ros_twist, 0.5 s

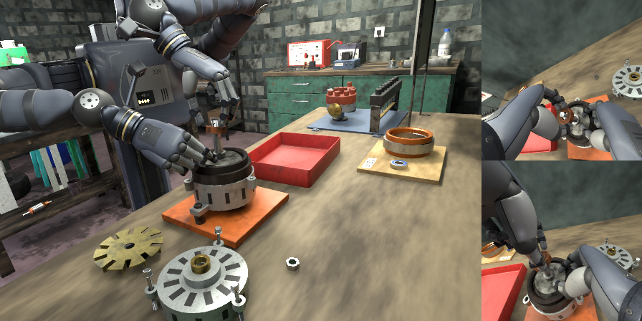R 511 -68 138, 1 75 -66, 100 0 2, 7, tips 16 31 124, 15 63 125, 6 44 74, -10 40 66, -21 39 60. L 509 -45 209, 0 0 -100, -82 -57 0, 34, tips 16 -22 125, 24 -70 125, 7 -72 126, -10 -40 66, -21 -39 60. Camera 1002 -344 345, -75 55 -37, 62 78 -9

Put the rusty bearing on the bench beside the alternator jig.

right_twist: {linear: {x: 0.000, y: 0.000, z: 0.000}, angular: {x: 0.00, y: 0.00, z: 0.00}}
right_gripper: {position: 0.011}
right_thumb: {thumb_x: 0.000, thumb_y: 0.000, thumb_z: 0.000}
right_index: {index_x: 0.000, index_y: 0.000, index_z: 0.000}
right_middle: {middle_x: 0.000, middle_y: 0.000, middle_z: 0.000}
right_ring: {ring_x: 0.000, ring_y: 0.000, ring_z: 0.000}
right_little: {little_x: 0.000, little_y: 0.000, little_z: 0.000}
left_twist: {linear: {x: -0.001, y: 0.002, z: -0.005}, angular: {x: 0.01, y: -0.02, z: 0.00}}
left_gripper: {position: 0.052}
left_thumb: {thumb_x: -0.002, thumb_y: 0.000, thumb_z: -0.001}
left_index: {index_x: 0.000, index_y: -0.005, index_z: 0.002}
left_middle: {middle_x: -0.002, middle_y: -0.003, middle_z: 0.001}
left_ring: {ring_x: 0.000, ring_y: 0.000, ring_z: 0.000}
left_little: {little_x: 0.000, little_y: 0.000, little_z: 0.000}
